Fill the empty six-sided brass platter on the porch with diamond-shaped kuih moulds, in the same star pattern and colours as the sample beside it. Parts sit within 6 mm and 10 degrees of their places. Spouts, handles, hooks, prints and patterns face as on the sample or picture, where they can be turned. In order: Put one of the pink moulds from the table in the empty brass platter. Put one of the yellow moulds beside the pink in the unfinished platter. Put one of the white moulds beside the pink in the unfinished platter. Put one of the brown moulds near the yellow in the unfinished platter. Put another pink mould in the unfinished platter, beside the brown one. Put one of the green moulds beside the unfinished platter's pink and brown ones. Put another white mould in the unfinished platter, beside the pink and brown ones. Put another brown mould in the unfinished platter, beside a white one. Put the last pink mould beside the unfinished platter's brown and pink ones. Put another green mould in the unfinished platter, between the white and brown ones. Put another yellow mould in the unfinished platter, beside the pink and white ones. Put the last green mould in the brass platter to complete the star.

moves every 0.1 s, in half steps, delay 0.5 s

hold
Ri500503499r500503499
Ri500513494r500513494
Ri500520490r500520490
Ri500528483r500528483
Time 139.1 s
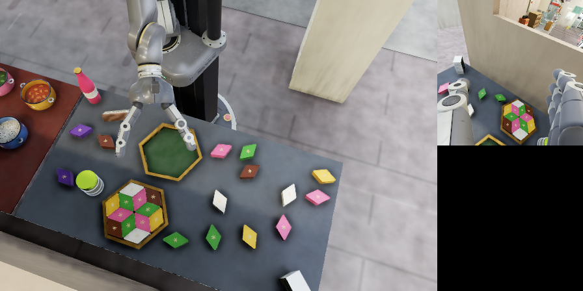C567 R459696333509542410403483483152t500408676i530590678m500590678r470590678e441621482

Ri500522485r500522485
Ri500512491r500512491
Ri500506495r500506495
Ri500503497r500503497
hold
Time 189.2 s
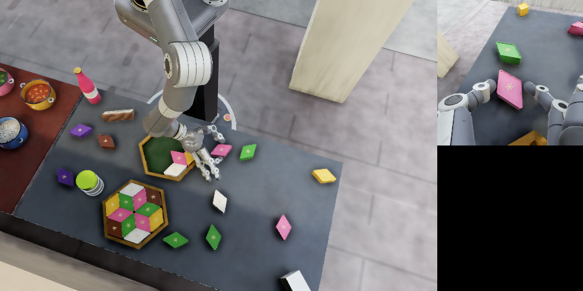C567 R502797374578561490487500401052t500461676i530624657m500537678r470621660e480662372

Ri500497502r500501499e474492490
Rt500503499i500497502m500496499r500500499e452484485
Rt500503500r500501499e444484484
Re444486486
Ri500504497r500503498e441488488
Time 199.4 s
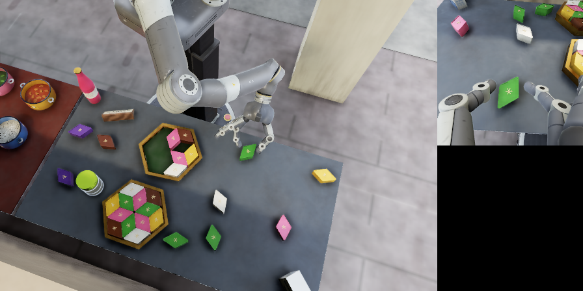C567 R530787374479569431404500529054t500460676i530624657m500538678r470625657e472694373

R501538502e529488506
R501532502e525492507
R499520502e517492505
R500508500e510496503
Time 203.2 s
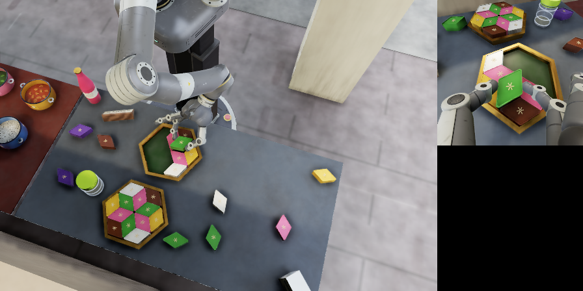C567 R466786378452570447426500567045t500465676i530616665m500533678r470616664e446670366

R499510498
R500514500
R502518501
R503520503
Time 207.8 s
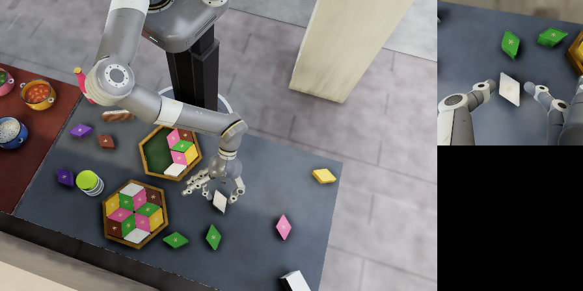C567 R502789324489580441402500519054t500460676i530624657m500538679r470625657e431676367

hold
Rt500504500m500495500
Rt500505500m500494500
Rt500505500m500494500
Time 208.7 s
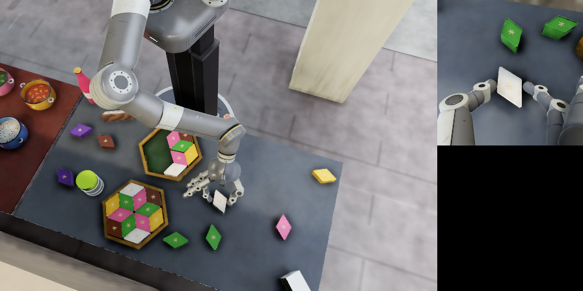C567 R502797324490580441402501518049t500462676i530624657m500535679r470625657e431681368

R498468501i500497503r500495504
R490446512500494500500i500496504r500496504
R481428522500486500500e455438504
R467432536500478500500i500499501r500498502e434440513
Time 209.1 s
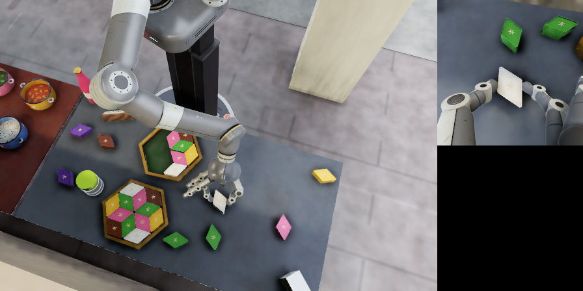C567 R502797324490580441402501518045t500464676i530624658m500533679r470623659e431681368

R455450548500470500500r500502499
R452468553500466500500
R451482557500464500500e420466534
R451492557500464500500e421474538
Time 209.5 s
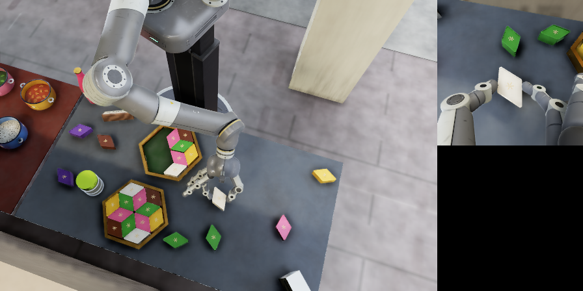C567 R501788326492580440401501514045t500464676i530619662m500532678r470618663e429676368

R451498557500464500500e424474541
R451500555500464500500e427470544
R451500555500466500500e431470547
R451500555502466501500e434466550
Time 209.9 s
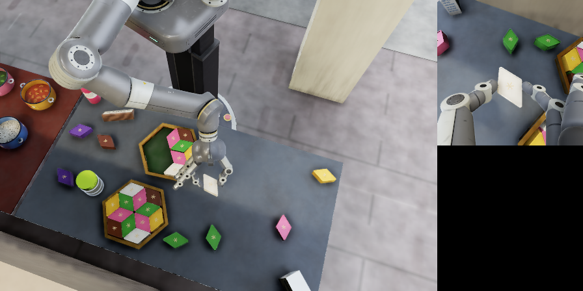C567 R492778336506580440400501491045t500464676i530619662m500532678r470618663e413663372

R451500555502464499500e439466555
R451500555501464498500e443464557
R451500555500464500500e449466556
R452500553500464500500e453464557
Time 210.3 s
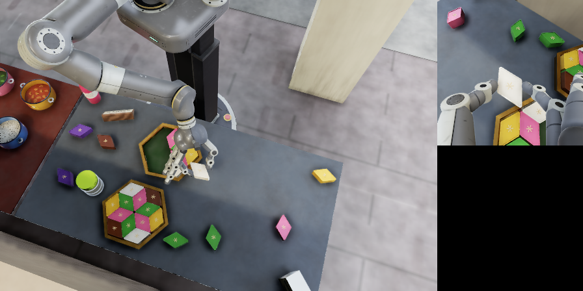C567 R482778349522579443407500464045t500464676i530619662m500532678r470618663e396657381

R452500553501464498500e455472562
R452500553502466501500e455474564
R452500553502466501500e456478567
R452500551501464498500e457484571
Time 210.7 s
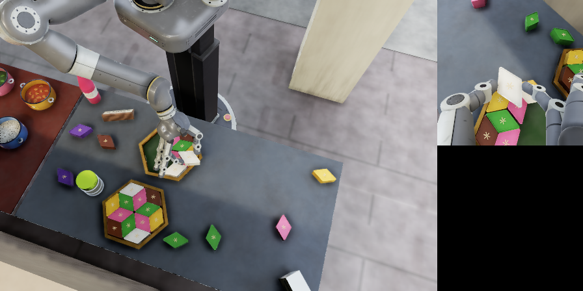C567 R471778361536580451419500441045t500464676i530619662m500532678r470618663e382650392

R452502551500464500500e459490572
R452506553500464500500e460500574
R454510552500466500500
R458520544502468501500
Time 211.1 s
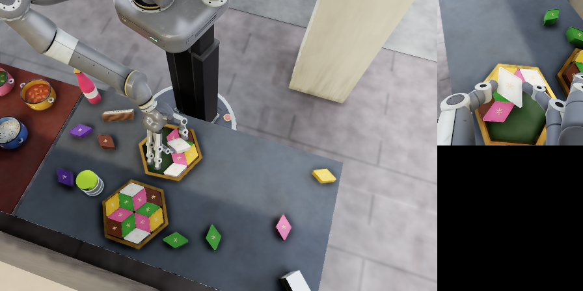C567 R461778374547580463438500421045t500464676i530619662m500532678r470618663e372643406

R467526536502474499500
R478530521502484501500
R489526509500492500500
R499516502
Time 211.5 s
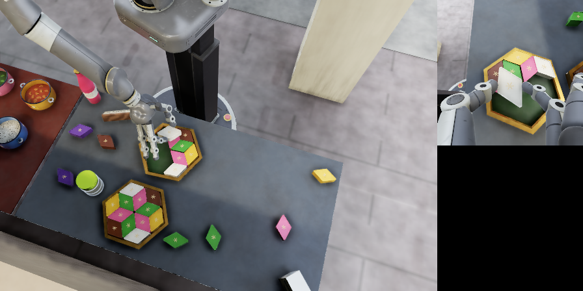C567 R451779386556580477462499407045t500464676i530619662m500532678r470618663e362641422

hold
hold
R500498500
hold
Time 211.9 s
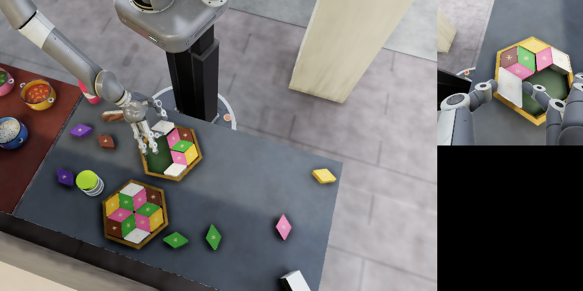C567 R445784393559580487478500402045t500464676i530619662m500532678r470618663e356647432

R500500500501500502500
R500504500501502502500
R501508498
R500512500
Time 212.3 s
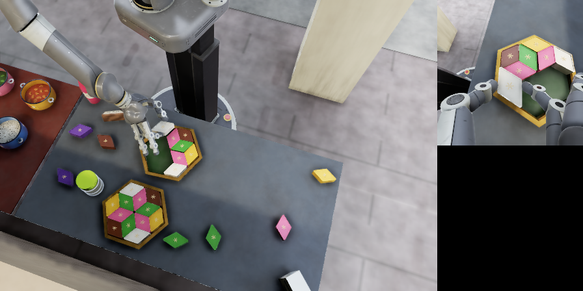C567 R445786393559579487479500402045t500464676i530619662m500532678r470618663e356650432

R499516502
R502516501
R502516499
R500516500
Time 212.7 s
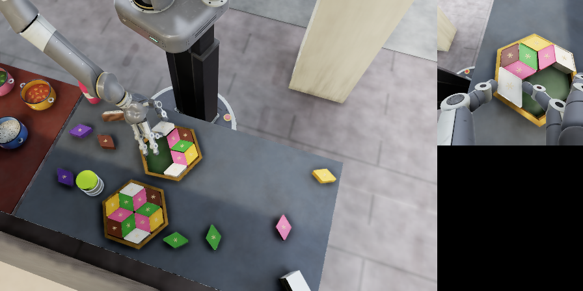C567 R445786393558580487478500402045t500464676i530619662m500532678r470618663e357649430

R500516500
R501516502
R501512502
hold
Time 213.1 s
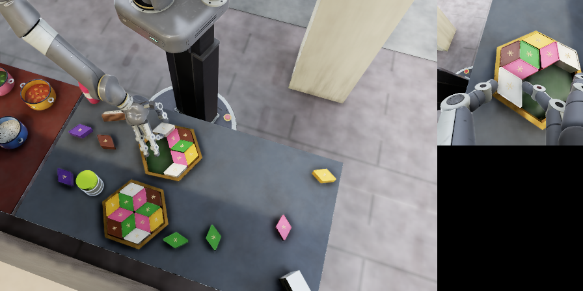C567 R445790393559580487478500402045t500464676i530619662m500532678r470618663e357652429

hold
hold
Rt500501500m500498500r500501499
Rt500499500m500499500r500501500
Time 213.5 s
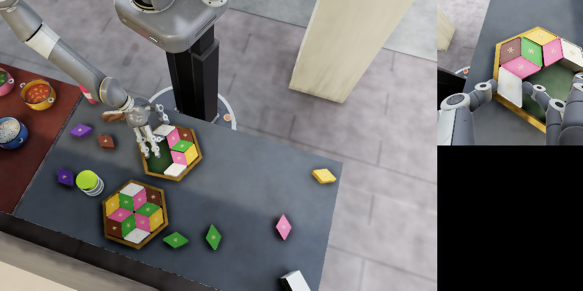C567 R445793394559580487478500403045t500464676i530619662m500532678r470618663e356655428

Rt500498500m500502500
Rt500497500m500503500
Rt500496500m500504500
Rt500497500i500502499m500505500r500502499
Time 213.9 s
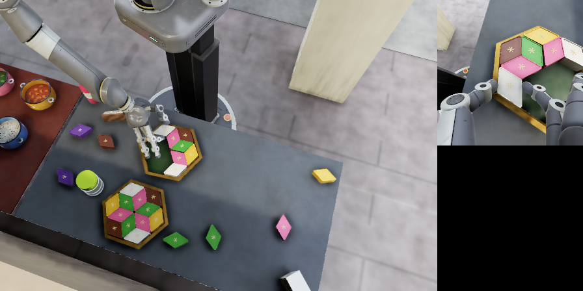C567 R445794394558580487478500403045t500464676i530619662m500532679r470618663e357656428

Ri500503497r500504497
Ri500504496m500502499r500504496
R500494500i500505496r500504497
R500480500
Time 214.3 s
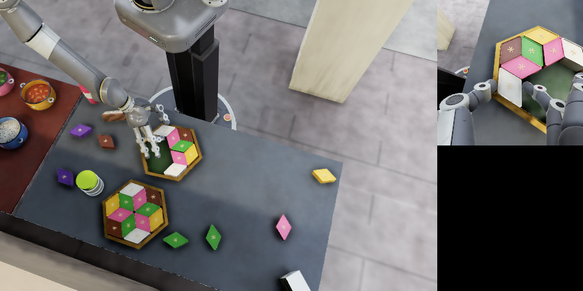C567 R445794394558580487478500403049t500462676i530619662m500535679r470618663e357656428

R492462498502504501500r500504496
R478446496502510501500i500505496
R460446495499518502500
R441456494499526502500i500502498
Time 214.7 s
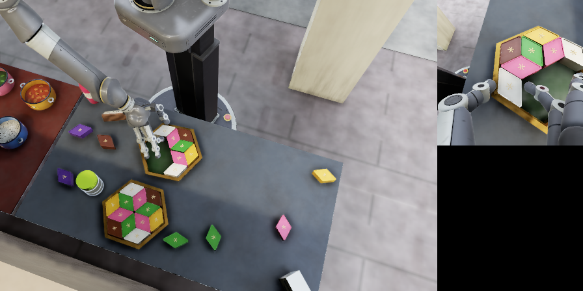C567 R445793394558580487478500403055t500460676i530619662m500538678r470620661e357656428

R432470491501532502500
R430484491501534502500
R430494489501532502500
R430498489501532502500
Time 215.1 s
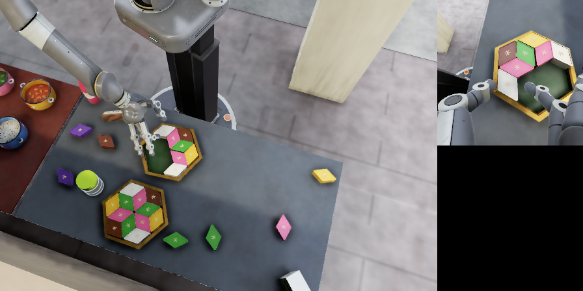C567 R442784393557581485472501404055t500460676i530623658m500538678r470624657e357648431

R430498489501532504500
R430500489501534504500
R430500489501534502500
R430500491503532503500
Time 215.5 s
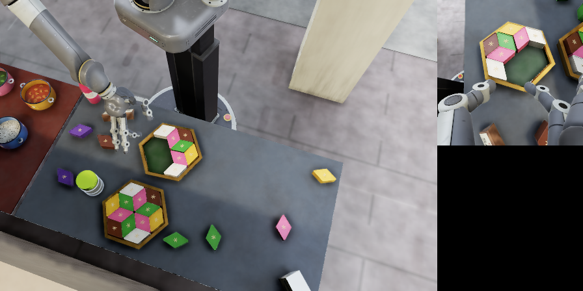C567 R427779391550582472450501413055t500460676i530625657m500538678r470624657e355639446

R430504489503532503500
R431510487501534502500
R436516490501530502500
R446524493503524503500
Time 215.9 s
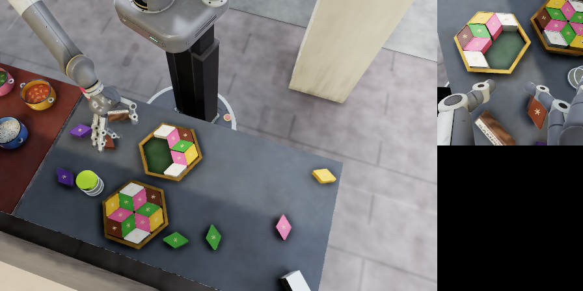C567 R411778388539584462430500428055t500460676i530625657m500538678r470624657e355636455

R462530494501518502500
R481528495499510502500
R494520500499504502500
hold
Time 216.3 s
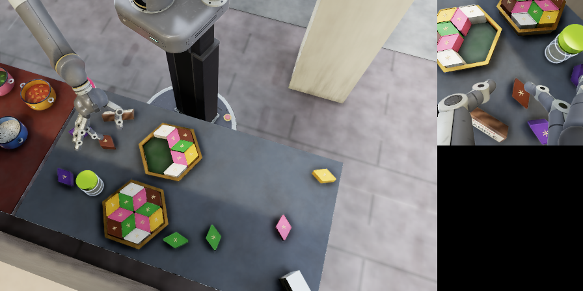C567 R396780385528585455415501448055t500460676i530625657m500539678r470624657e355635460

hold
hold
R500500500
R500506500
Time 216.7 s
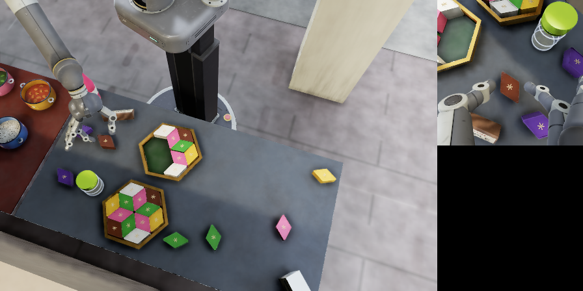C567 R389786384522586453409500458055t500460676i530625657m500539678r470624657e353639459

R500520500
R500532500
R500538500
R498536499
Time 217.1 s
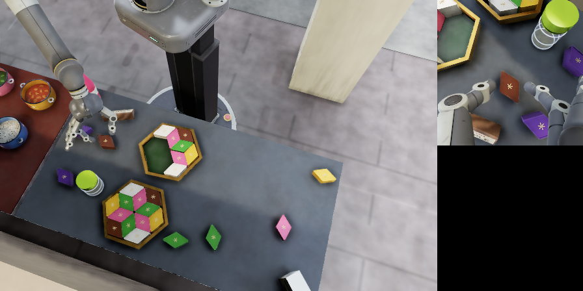C567 R388786384521586453409500458055t500460676i530625657m500539678r470624657e353640459

R500528500
R500516500
hold
hold
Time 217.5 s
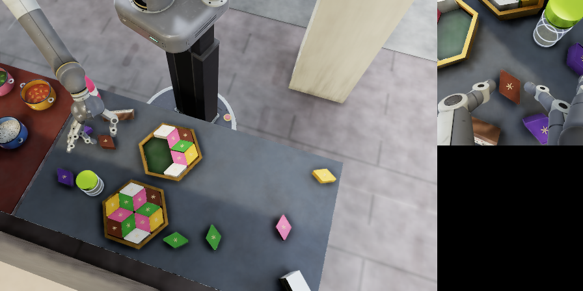C567 R388791384522586453409500458055t500460676i530625657m500539678r470624657e352644458

hold
Rt500505500m500495500
hold
Rt500505500
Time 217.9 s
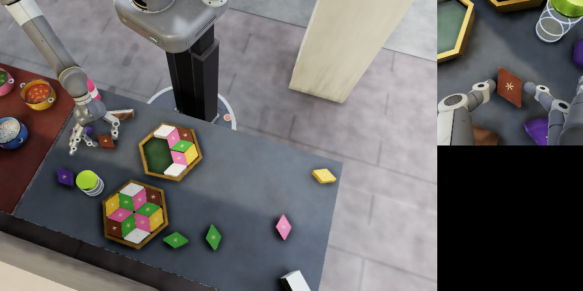C567 R388797384521586453409500458055t500460676i530625657m500539678r470624657e351650457

Rt500505500m500495500
Rt500505500m500495500
Rt500501500m500499500
Rt500501499i500497503m500498499r500497503
Ri500495504r500495505
R500492500t500503499i500495504m500496499r500494505
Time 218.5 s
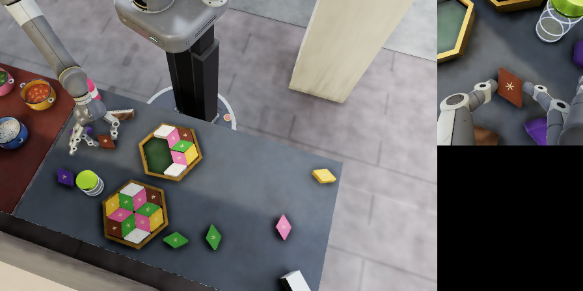C567 R388797384521586453409500458047t500464676i530625657m500534678r470624657e351650457

R500480500
R507458496i500496503r500498501
R517434490r500497502
R536428481500502500500
R561438469501506498500
R580456460501506498500
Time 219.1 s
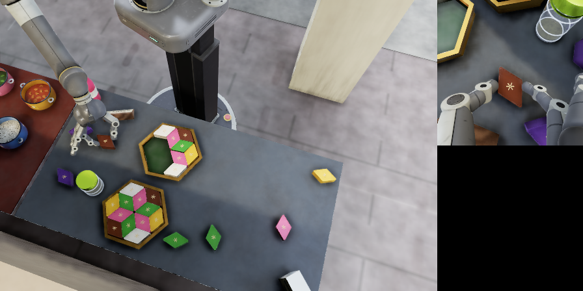C567 R388796384521586453409500458045t500465676i530620661m500533678r470621661e351649457

R590476455500506500500
R593490451500506500500
R592498453500506500500
R594502454500506500500
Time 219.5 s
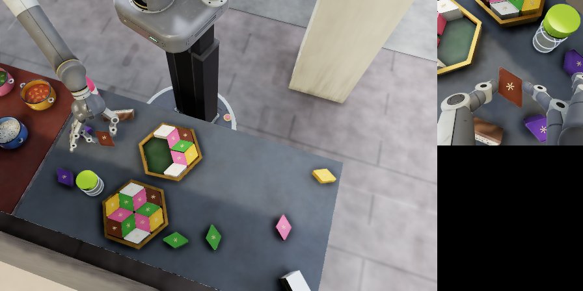C567 R392784382521586453409499459045t500465676i530617663m500533678r470617663e354637454

R594504454500508500500
R587512456500506500500
R573524462499504502500
R551528475500504500500
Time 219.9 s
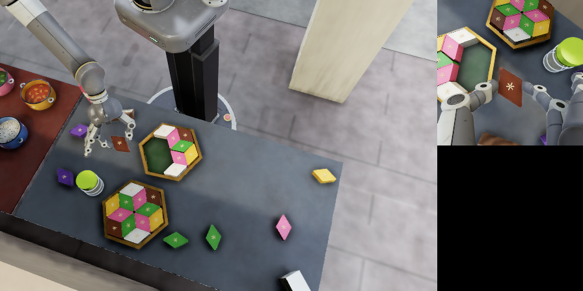C567 R411777372519586452407500463045t500465676i530616664m500533678r470616664e361631434

R526526489
R509520496
hold
hold
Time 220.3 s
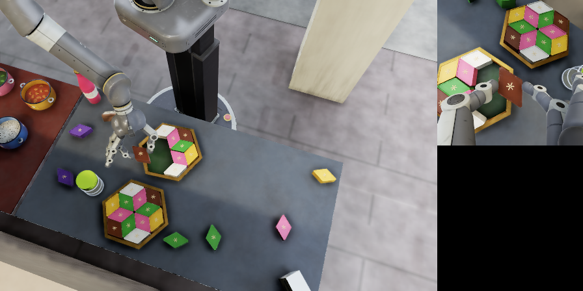C567 R431779362516586452405500468045t500465676i530616664m500533678r470616664e370636412

hold
R502506501498502501500
R502514501
R502520501
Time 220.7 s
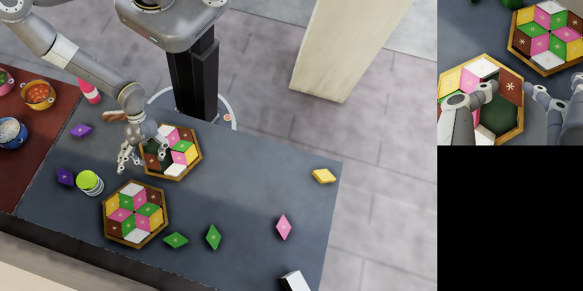C567 R438785359515586452405500470045t500465676i530616664m500533678r470616664e373644404

R500522500
R500522500
R498520499
R498518499
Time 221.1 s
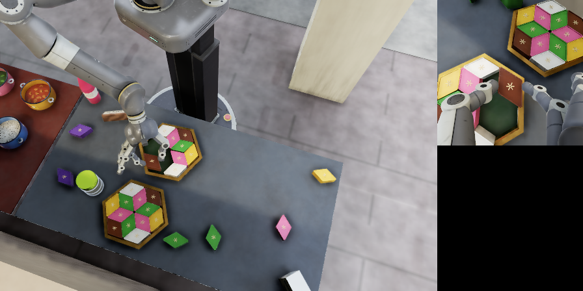C567 R439785359515586451404500471045t500465676i530616664m500533678r470616664e373645404

R498514499
R500506500
hold
hold
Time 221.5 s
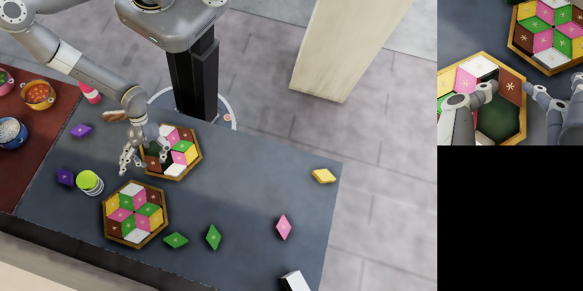C567 R439790359515586451404500471045t500465676i530616664m500533678r470616664e372651403

R500500500t500501500m500498500
Rt500499500m500499500
Rt500498500m500501500
Rt500497500m500503500
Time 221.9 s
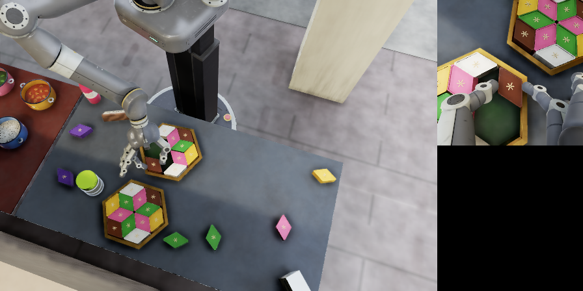C567 R439793358515586451404500471045t500465676i530616664m500533678r470616664e372654402

Rt500497500m500504500
Rt500497500i500502498r500502498
Rt500497500i500505496r500506496
Ri500507495r500507495
R500492500i500506495r500506495
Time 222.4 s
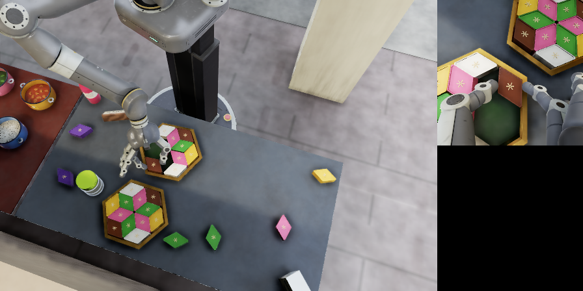C567 R439793358515586451404499471047t500464676i530616664m500534678r470616664e372654402

R502478501
R512458495498500499500i500502498r500502498
R531440486r500504496
R553442475498498499500
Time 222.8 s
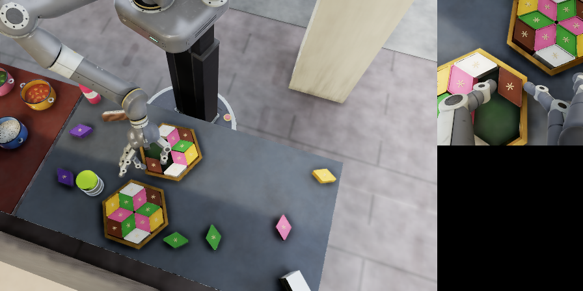C567 R439793358515586451404499471053t500461676i530619661m500538678r470620661e372654402

R577460462496496499500
R592478455494494498500r500505496
R596490454494494498500
R596498454494496498500r500503497
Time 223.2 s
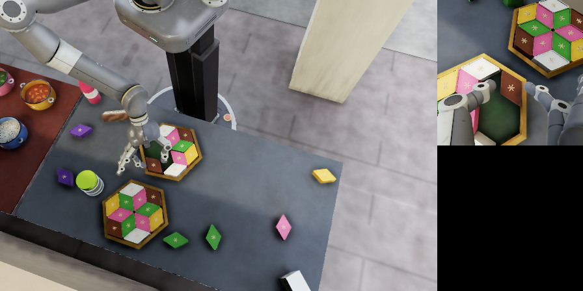C567 R440787357515585450404499471054t500460676i530624657m500538678r470621660e372649403

R598500455493496496500e558536448
R597500452493496496500e557534454
R594500454494496498500e562528455
R596498454494494498500
